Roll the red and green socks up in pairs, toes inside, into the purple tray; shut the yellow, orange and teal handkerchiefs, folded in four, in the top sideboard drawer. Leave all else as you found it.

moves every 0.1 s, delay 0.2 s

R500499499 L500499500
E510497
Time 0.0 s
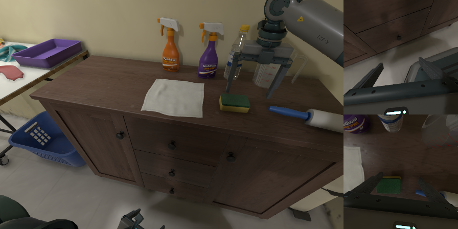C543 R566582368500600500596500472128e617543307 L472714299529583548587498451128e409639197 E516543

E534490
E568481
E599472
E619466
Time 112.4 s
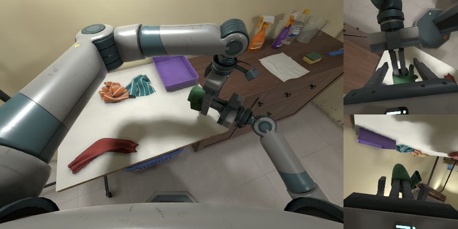C556 R520616356417500556444503417008e612641245 L535621345500600500444500417067e451560345 E500556

hold
hold
hold
hold
hold
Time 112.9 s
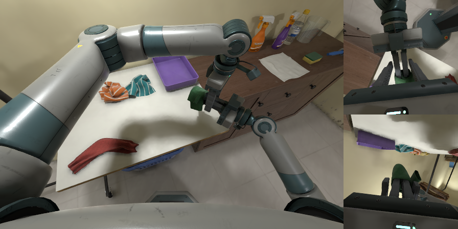C556 R520616356417500556444500417008e612642245 L536621345500600500444500417057e452560345 E500556

L499500499500500500495
R499498500 L499501499500500500489
R499498500500499500500
Re498501504 L499501499
L499501499
hold
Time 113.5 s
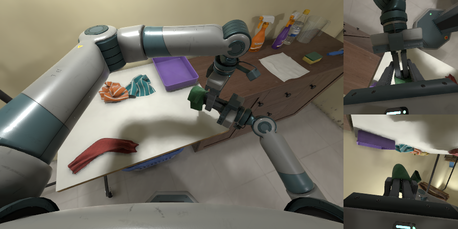C556 R520615356417500556444500417008e612641246 L536621345500600500444500417046e452560345 E500556

hold
hold
R500498499
R501498498 L498499499
R502499497 L497499500
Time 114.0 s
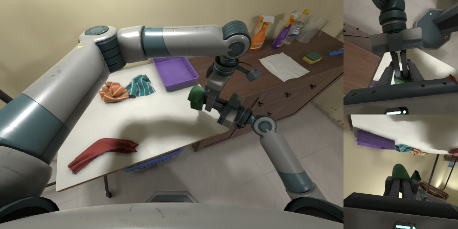C556 R521615356417500556444500417008e612642246 L536622345500600500444500417046e452561345 E500556

R502499497
R502499497 L497499500
L497499500
R501499498 L497499501
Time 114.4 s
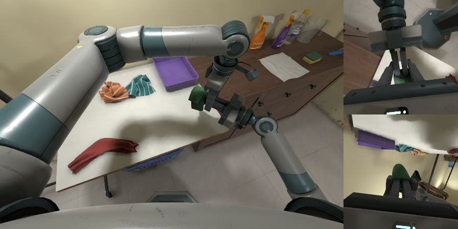C556 R521615355417500556444500417008e613641245 L536622346500600500444500417046e451561345 E500556

R501499497 L497499501
R502499497 L497499500e497496501
R502499497 L497499500e497496501
R502499497 L497498500e499499500
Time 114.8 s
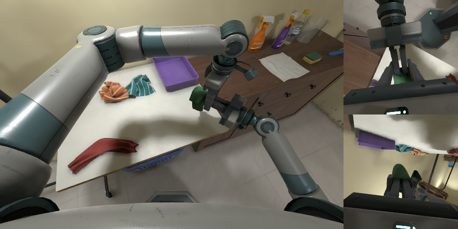C556 R522615355417500556444500417008e613641244 L535622346500600500444500417046e450560345 E500556

L496498500e498500500
R501499497500501499500 L496499500
R501500497 L496500501
R502499497 L497499501
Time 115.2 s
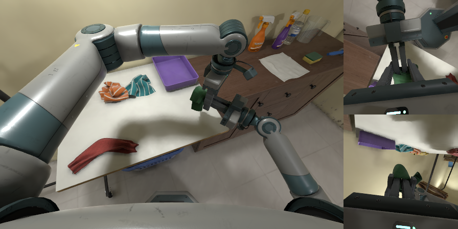C556 R523615354417500556444500417008e614641244 L534622347500600500444500417046e450560345 E500556

R502499497 L497499500
hold
hold
hold
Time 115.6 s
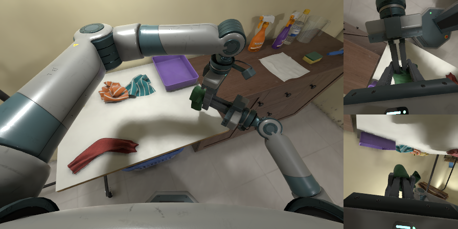C556 R524615354417500556444500417008e615640243 L534622347500600500444500417046e449560345 E500556

L498499500
L496499501
L495499502
L495499502500501500500
hold
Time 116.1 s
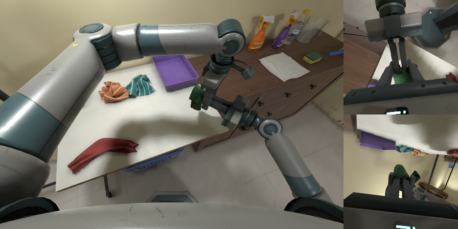C556 R524615354417500556444500417008e615640243 L533622347500600500444500417046e448560345 E500556

L498499500
hold
hold
L500496498500500500506
L501493498500500500519
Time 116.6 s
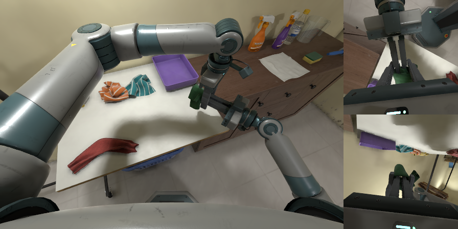C556 R524615354417500557443500417008e615640242 L532622348500600500443500418046e448560345 E500556

L503488496
L504484496500499499506
L503482497
L501481498500499500503
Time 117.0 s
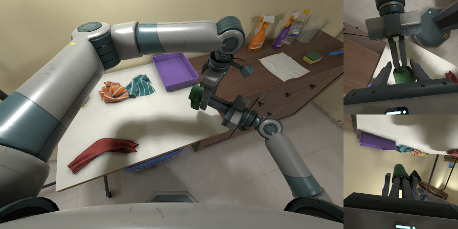C556 R524615354417500556444500417008e615640242 L533619347500600500443500418072e449558345 E500556

L499481499500500500500
L498480500
L497480501
L496481502500500500506
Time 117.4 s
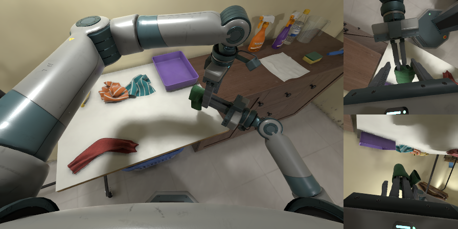C556 R524615354417500556444500417008e615640242 L534613347500600500444500417074e449554346 E500556

L494483504
L492486506
L488490508
L486494509
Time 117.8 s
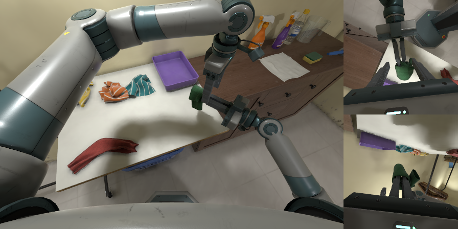C556 R524615354417500556444500417008e615640242 L533607349500600500444500417080e448551346 E500556

L484496509
L484497510
L484498510
L485499509500500500503
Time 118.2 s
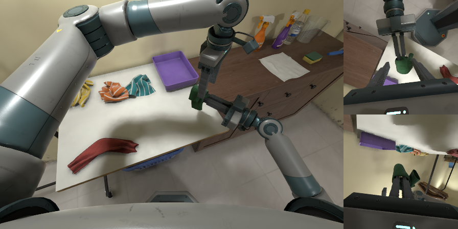C556 R524615354417500556444500417008e615640242 L528605352500600500444500417080e443550346 E500556

L486503508
L489508506500500500496
L493513504
L495516503500500500494
